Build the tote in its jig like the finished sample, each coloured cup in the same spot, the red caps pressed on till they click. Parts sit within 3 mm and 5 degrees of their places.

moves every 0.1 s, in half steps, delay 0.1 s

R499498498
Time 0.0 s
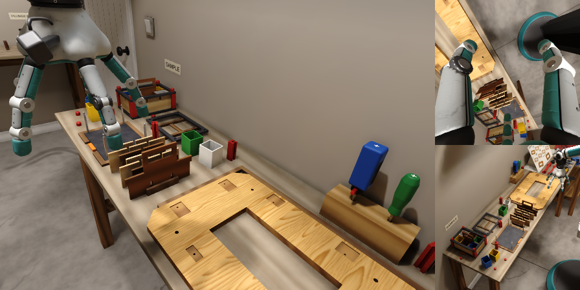C530 R453541342500600500424500565158t500410647i585472647m553573647r447573647l415472647e367430318

B501497500
B505489500
B511479500
B517468500
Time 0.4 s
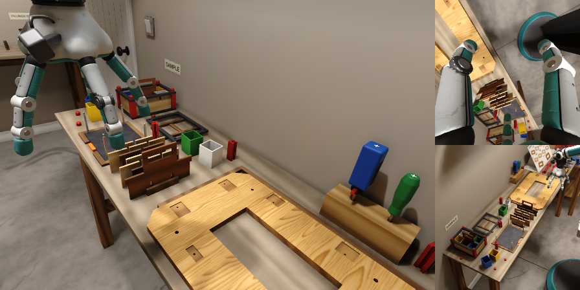C530 R457541341500600500424500565158t500410647i585472647m553573647r447573647l415472647e372430317

B521459500
B524451501
B527446501
R500500500 B529442501
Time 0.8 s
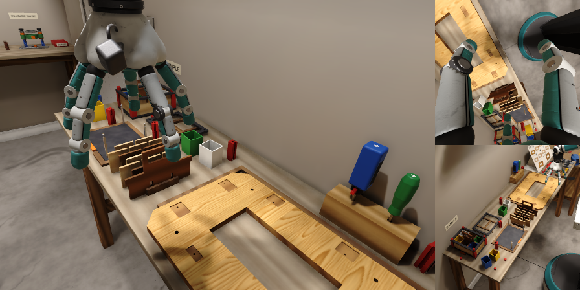C530 R480541335500600500424500565158t500410647i585472647m553573647r447573647l415472647e394430312

B529441500
B529442500
B528444500
B526448501
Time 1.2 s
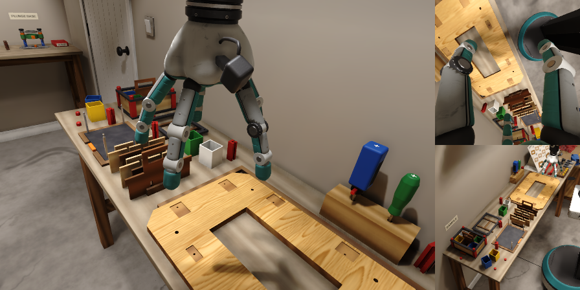C530 R507541329500600500424500565158t500410647i585472647m553573647r447573647l415472647e421430305

B523455501
B519463500
B514472500
B508483500
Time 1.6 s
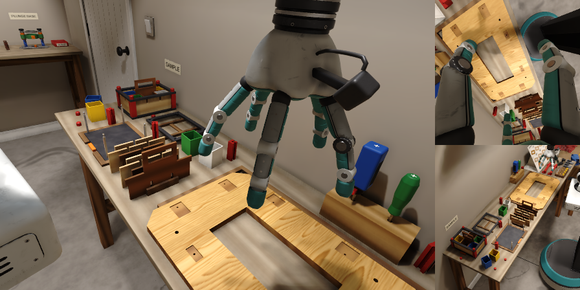C530 R526541324500600500424500565158t500410647i585472647m553573647r447573647l415472647e439430300

B503493500
hold
hold
hold
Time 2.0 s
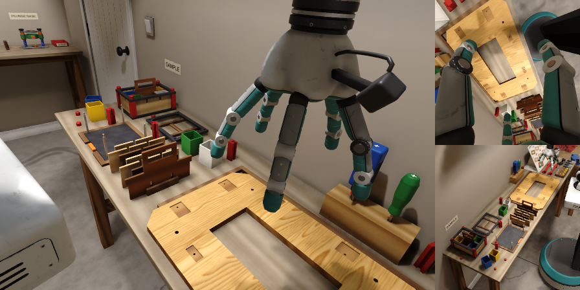C530 R526541324500600500424500565158t500410647i585472647m553573647r447573647l415472647e440430300

hold
hold
hold
hold
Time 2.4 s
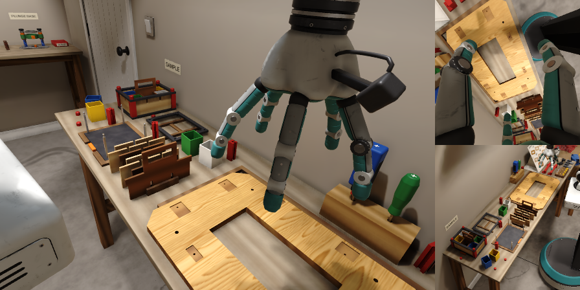C530 R527541324500600500424500565158t500410647i585472647m553573647r447573647l415472647e441430300

hold
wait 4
R504502499500506500500t500501500i499500500m499499500r501499500l501500500
R510506498502514499500t500505500i495502500m497496500r503496500l505502500
R517510500503524497500t500508500i492503500m495494500r505494500l508503500
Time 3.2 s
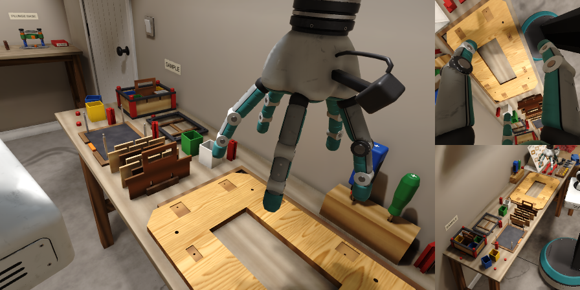C530 R528542324500600500427500569158t500412647i583473647m551571647r449571647l417473647e442430300

R522512500503530497500t500510500i491503500m495492500r505492500l509503500
R527516503503540497500t500510500i491503500m494492500r506492500l509503500
R533520502505546496500t500507500i491503500m494492500r506492500l509503500
R537520501507550495500t500506500i490503500m494492500r506492500l510503500
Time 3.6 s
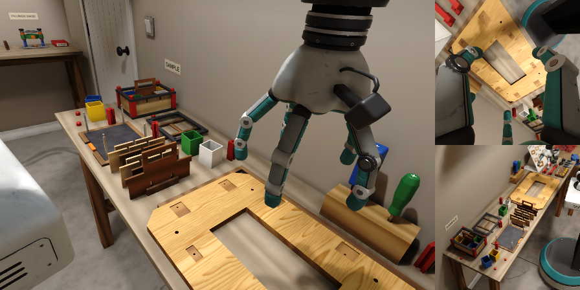C530 R534546324503600502449499586134t500425647i571477647m544561647r456561647l429477647e447431301

R537522501507552497500t500505500i490503500m494491500r506491500l510503500
R537522501507554497500t500506500i490503500m494491500r506491500l510503500
R537522503507552497500t500507500i490503500m494491500r506491500l510503500
R536522504508552499500t500508500i490503500m493491500r507491500l510503500
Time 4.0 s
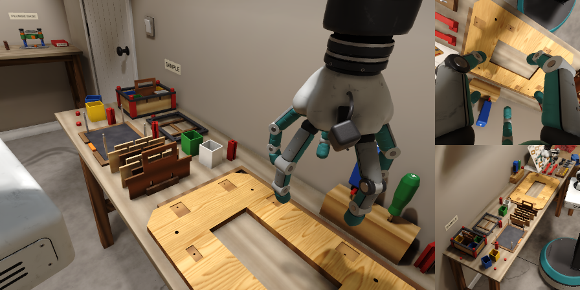C530 R542551325506600506486495599112t500432647i559481647m537550647r463550647l441481647e455433302

R536522504508552499500t500508500i489504500m493491500r507491500l511504500
R537522501508552499500t500508500i489504500m493491500r507491500l511504500
R537522501510552498500t500508500i489504500m493491500r507491500l511504500
R535522502510554498500t500508500i489503500m493491500r507491500l511503500
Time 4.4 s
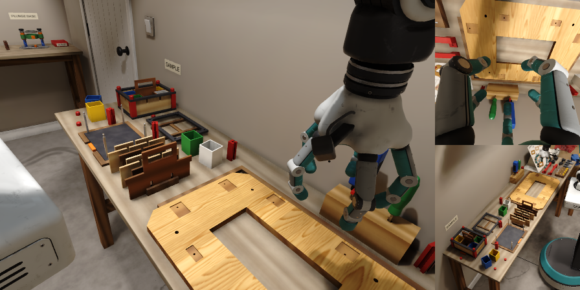C530 R550556326509599509525489596087t500443647i546485647m528539647r472539647l454485647e462436303

R535522502511552500500t500509500i489503500m493490500r507490500l511503500
R535520502511552500500t500510500i489504500m493490500r507490500l511504500
R537522501511552500500t500511500i489504500m493490500r507490500l511504500
R537522501511552502500t500511499i489504499l511504499
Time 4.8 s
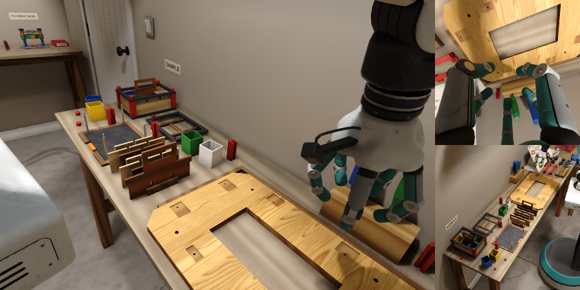C530 R558561327513598512560482578060t500455647i533489647m520528647r480528647l467489647e469439304

R535522502513552501500t500511499i494502499m496495499r504495499l506502499
R536520504513552501500t500511500i495501500m497496500r503496500l505501500
R536520504513552501500t500511500m498497500r502497500
R535522502514552503500t500503499i493502498m496494498r504494498l507502498
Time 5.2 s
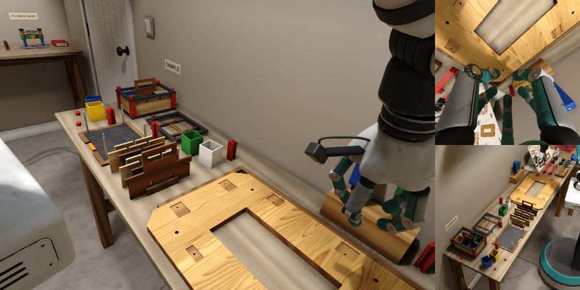C530 R567566328517597516585478547041t500469647i526491647m516522647r484522647l474491647e476443304

R535522502514550503500t500511494i481506490m488484490r512484490l519506490
R535522502514550503500t500502500i501500500m501501500r499501500l499500500
R537520501514552503500t500504500i497501499m498497499r502497499l503501499
R535520502517552504500t500509497i490503495m494492495r506492495l510503495
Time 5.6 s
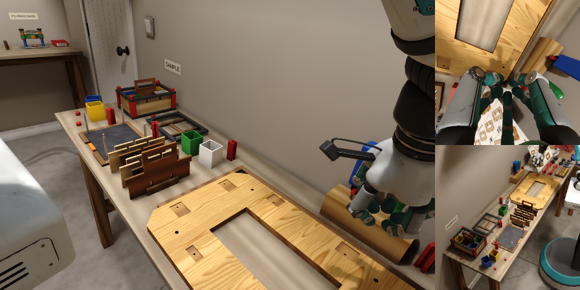C530 R575571328520596518597478509028t500475645i519494644m512516644r488516644l481494644e483447305

R535522502517550504500t500499502i506498503m504505503r496505503l494498503
R535522502517550504500
R536522504517550506500t500494503m507510505r493510505
R536520504517550506500
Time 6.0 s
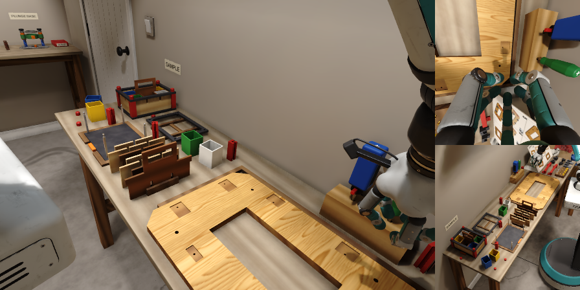C530 R583576329524595522594483470034t500474647i523492646m514520646r486520646l477492646e489453305

R535520502517550506500
R535522502518550508500i501500500l499500500
R536522504520548507500
R538522505520548507500
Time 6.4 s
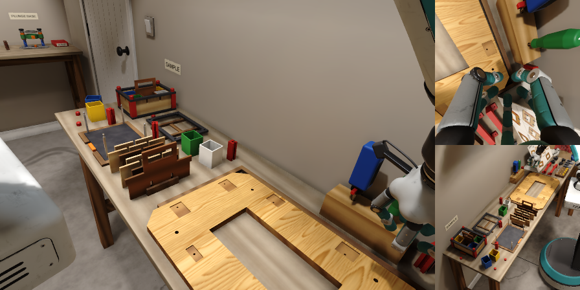C530 R591581330527593525577495436036t500474646i525492647m515521647r485521647l475492647e496459305

R541522506518546508500
R545524506518544508500
R550524509517542506500
R554524512515536505500
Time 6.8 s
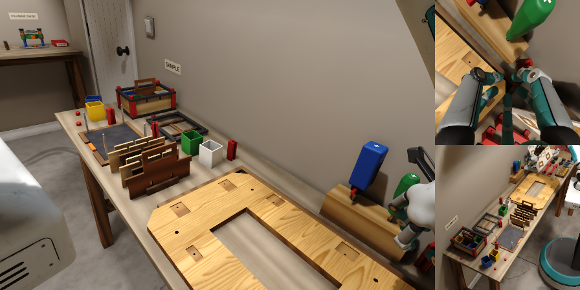C530 R602587332530591528552509415036t500474646i525492647m515521647r485521647l475492647e502467305

R555522515512526504500
R550518517507516502500
R542514516503508501500
R530508512
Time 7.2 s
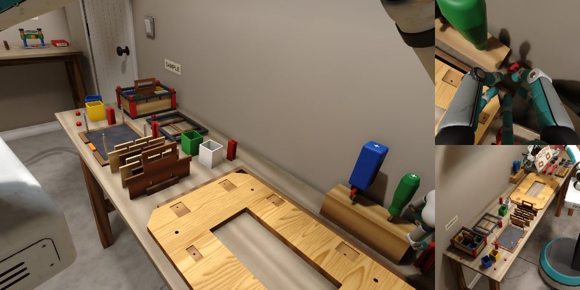C530 R613591335531591529539516409037t500474646i525492647m515521647r485521647l475492647e509478306

R520504507
R512502504
R508502503
hold
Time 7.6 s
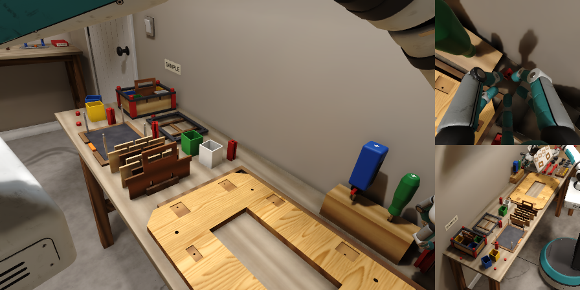C530 R617593337531591529539516409037t500474646i525492647m515521647r485521647l475492647e511483307

hold
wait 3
R496496500
R496494500
R496494500
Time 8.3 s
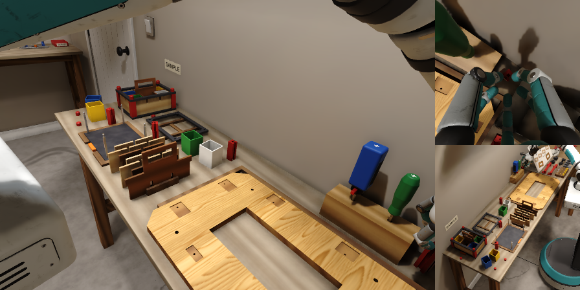C530 R617592337531590529539516409037t500474646i525492647m515521647r485521647l475492647e511482307

hold
hold
R507508506
R516520513
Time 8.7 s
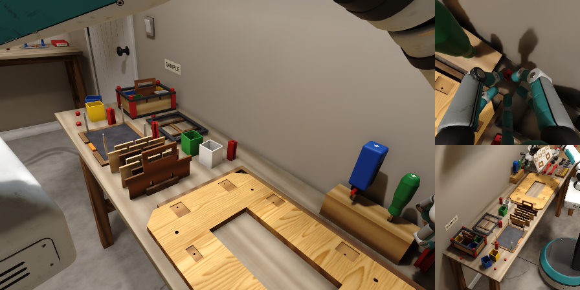C530 R617593337531590529539516409036t500474646i525492647m515521647r485521647l475492647e511483307

R518530514501500497500
R513532512
R505528507
R501522502
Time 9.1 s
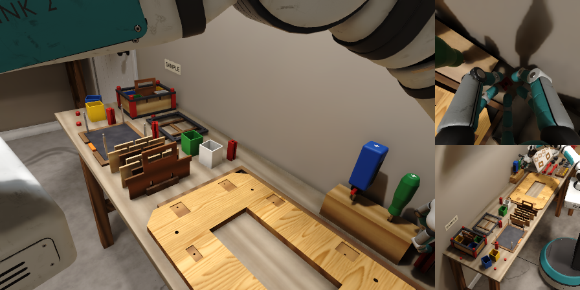C530 R621600340532590529539516409037t500474646i525492647m515521647r485521647l475492647e514491309

R497518499
R497514499
R497506499
hold
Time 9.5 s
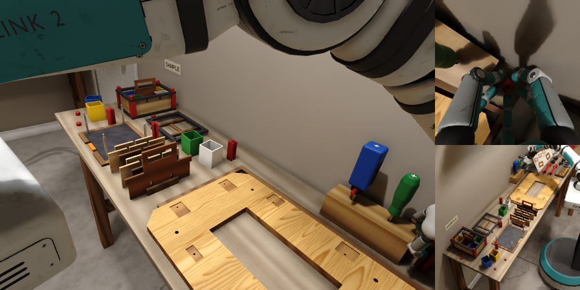C530 R621603340532590529539516409037t500474646i525492647m515521647r485521647l475492647e514494309

hold
Rt500501500i498501500m499498500r501498500l502501500
Rt500505500i495502500m497495500r503495500l505502500
hold
Rt500505500i495502500m497495500r503495500l505502500
Rt500505500i495502500m496495500r504495500l505502500
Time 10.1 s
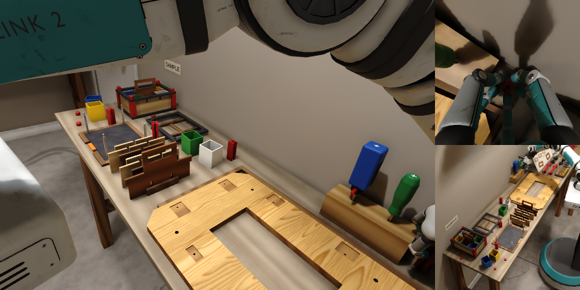C530 R621603340532590529539516409027t500478646i521493647m513517647r487517647l479493647e514493309

Rt500505500i494501500m496495500r504495500l505502500
Rt500501500i497500499m499498499r502498499l502500499
Rt500512493i482505489m490485489r510485489l518505489
Rt500523485i468510476m482474476r518473476l532510476
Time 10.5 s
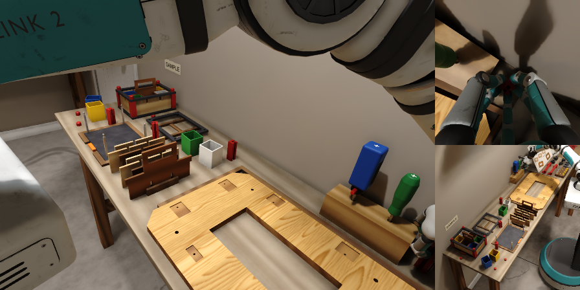C530 R621603339532590529539516409022t500480648i519494648m510515647r490515648l481494647e514493309

Rt500531477i461512466m478468467r521468467l539512466
Ri464510469m482470471r517470471l537510468
Ri466509471m483470472r516470473
Rt500529479i467508472m484469472r515470473
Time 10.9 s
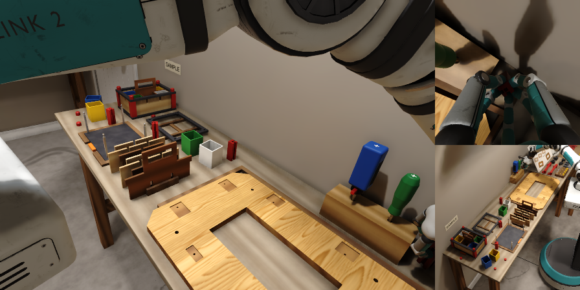C530 R621603340532590529539516409015t500481646i514497644m506513644r495512644l484496646e514493309

R496486500
R493470498
R488460496i466507472m485468472r514469473l537510467
R485460493
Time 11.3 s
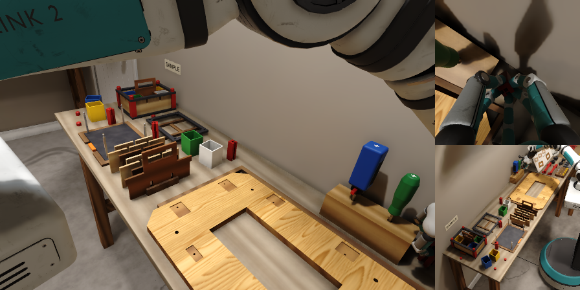C530 R620600339532590529539516409015t500481646i514497644m506513644r495512644l484496646e513489308

R486470492
R490482495m486468473r513469474l538510467
hold
Rt500530478m487468473r512469474l538511466
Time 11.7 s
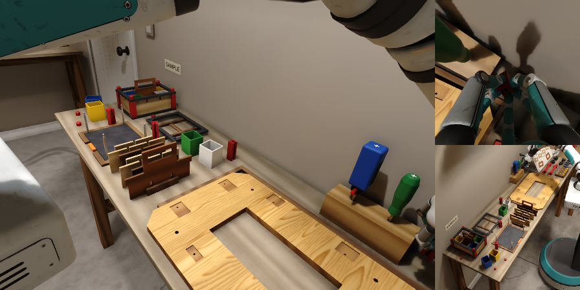C530 R618595338532590529539516409015t500481646i514497644m506513644r495512644l484495646e512485308

hold
hold
R482492487m488468474r510469475
R465486477
R453480467500500500500
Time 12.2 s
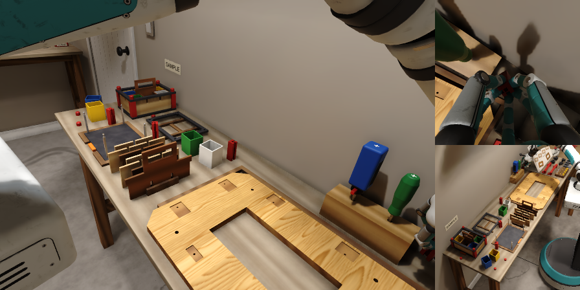C530 R616594337532590529539516409015t500481646i514497644m506513644r494512644l484495646e510481307

R442480460i466507472m489468474r509469475l538511465
R423476450
R402470450t500530477m490468475
R385468486496498501500t500531477i467505473r508469476l538511466
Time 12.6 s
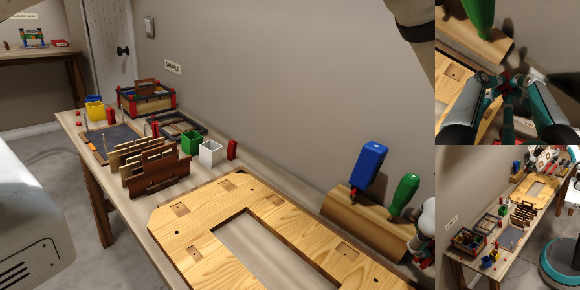C530 R602590327532590529539516409015t500480646i514498644m506512644r494511644l484495646e502466302

R381470535495494504500
R387474573495492504500m491469477r507469477
R396476591495492504500
R401478600495492504500
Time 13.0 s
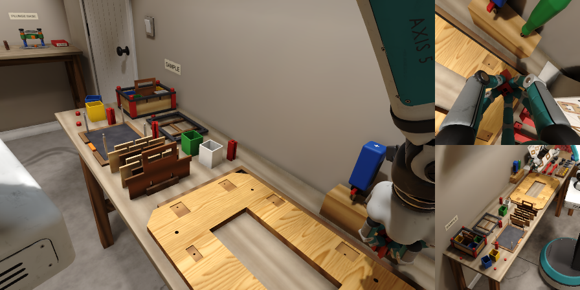C530 R578584336530591528542513410014t500480646i514498644m506512644r494511644l484495646e488452308

R402480602495492504500
R404480601495494504500t500532476i467504474m493469478r506470478l538512466
R406478600496494506500
R406478600496492506500
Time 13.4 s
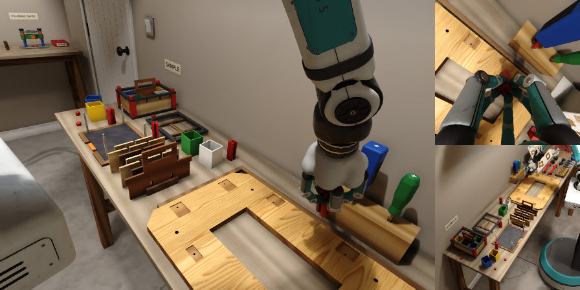C530 R558580358527593525546511412014t500480646i514498644m507512644r494511644l484495646e477445317

R406480600495492504500
R405482598497492503500i467503473m494470478r505469478l538512465
R405482598498492505500
R402484597498494505500t500532475i467503474m495470479r504469479
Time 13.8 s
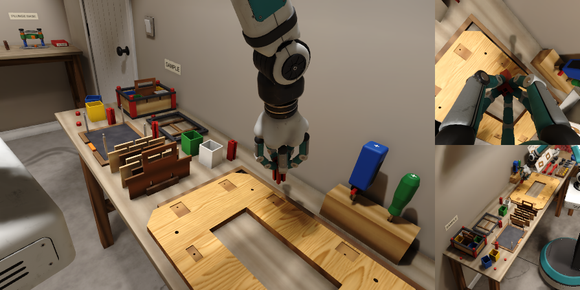C530 R537576379522595523551509415014t500480646i514498644m507512644r494511644l484495646e466442325

R402486597497494503500
R399488594497492503500
R399488594498492505500m496470480r503469479l538513465
R398490592498494505500
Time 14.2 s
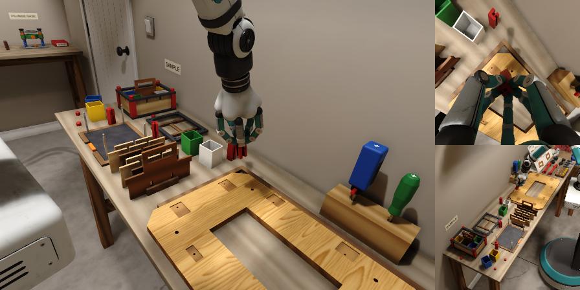C530 R516574400519596522556508417014t500480646i514497644m507511644r494511644l484495646e457441332

R398492591498494505500
R397494589498492505500t500533475i467502474r502469480
R397494589498492505500m497470481
R394496588498494505500
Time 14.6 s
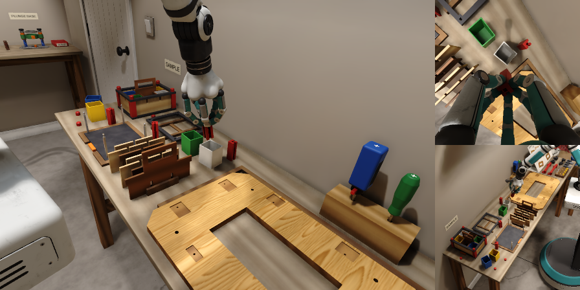C530 R494573420515597520559507420015t500480646i514497644m507511644r494511644l484495646e450444341

R394498586498494505500
R394498586497492503500m498471481r501469480l538512464
R394498586497492503500
R393500584500494504500
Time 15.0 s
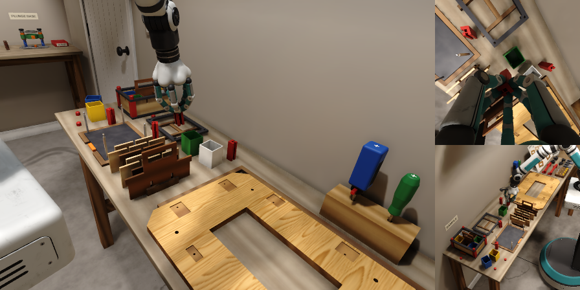C530 R470573440512598517563506423015t500480646i514497644m507511644r494511644l484495646e442449352

R393500584500494504500t500533474i466501474m498471482r501470481
R393498584498494505500
R393498584498492505500
R393500584500492504500
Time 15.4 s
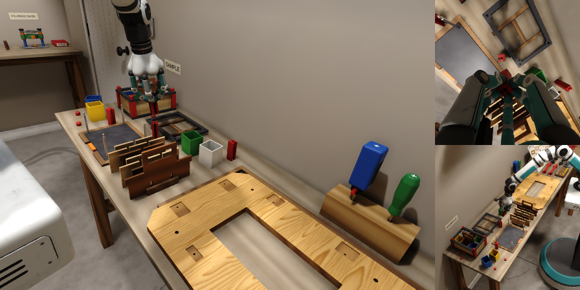C530 R447573458509598516566506425015t500480646i514497644m507511644r494511644l484495646e434459363

R395498583500494504500m499471483
R398498582498494505500
R405500577500494504500
R423508562501494502500
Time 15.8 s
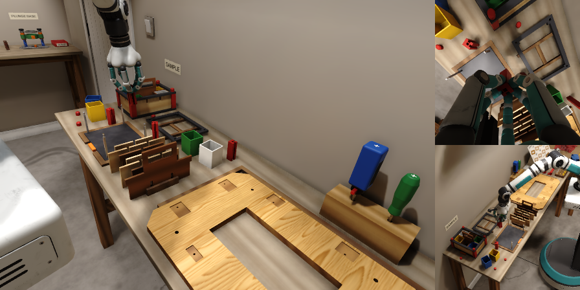C530 R425573477505599514570506429015t500480646i514497644m507511644r494511644l484496646e425475374

R446512542501496502500i466500475m500471483r500471482
R471512520
R491508505t499534473l539511463
R499502498
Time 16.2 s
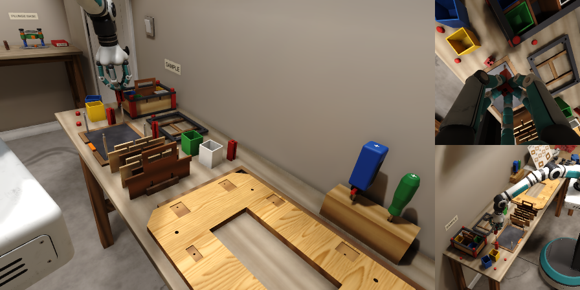C530 R414577485504599513571507430015t500480646i514496645m508511645r494511644l484496645e422485379

hold
Ri465500473m500472483l538510464
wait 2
Rm500472484r500472483l538509465
hold
R502498495
hold
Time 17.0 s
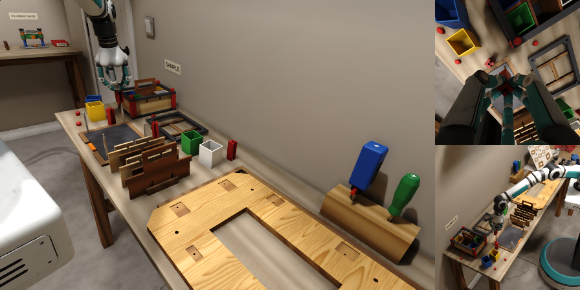C530 R414577485504599514571507430015t500480646i514496645m508511645r494511644l484496645e422485379

R502498495
hold
R500496496r499472484l539508465
hold
R501498497496504501500
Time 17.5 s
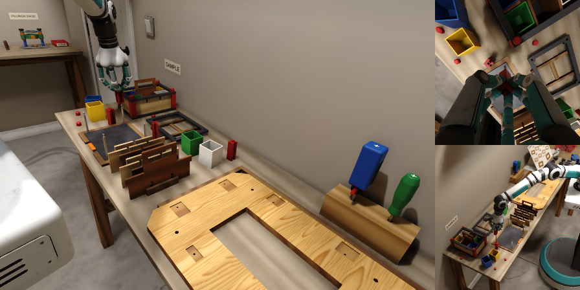C530 R415577485504599514571507430015t500480646i514496645m508511645r494511644l484496645e422484379

R504498499492510501500
R504500499491514499500
R504500499491512499500t499534472m500473484r499473484l539507465
hold
